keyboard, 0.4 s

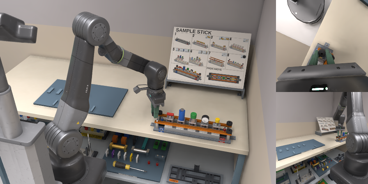R 71 844 1127, -1 100 1, -29 -1 96, 24. Base. Camera 933, -1 54 84, 100 1 0

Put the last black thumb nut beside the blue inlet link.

> d12 f3 s11 q6 x11
